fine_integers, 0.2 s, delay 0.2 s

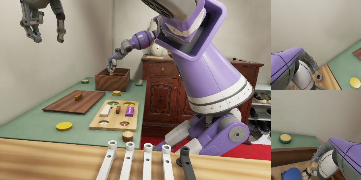R 438 -516 850, 14 3 -99, 76 -64 9, 10, tips 15 34 124, 24 59 125, 6 58 125, -10 42 56. L 441 298 1072, 0 0 -100, -100 2 0, 45, tips 15 -9 125, 21 -71 127, 4 -67 126, -10 -40 66. Base. Camera 170 769 1072, 6 -96 -27, -100 -8 4
43757,-51622,84951,28076,13109,2124,999,1456,3362,12380,2401,5887,12525,603,5837,12483,-1001,4203,5578,44141,29761,107172,21931,-22450,-32,4477,1480,-913,12458,2081,-7085,12725,400,-6695,12572,-979,-4027,6618,0,0,0

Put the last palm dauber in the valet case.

43755,-51521,83379,28064,13097,2131,0,1596,4290,12143,2292,5375,12371,563,5449,12336,-1001,4303,5578,44138,29756,107174,21929,-22451,-34,4451,1457,-857,12447,2079,-7089,12723,352,-6699,12569,-952,-4027,6642,1,1,0
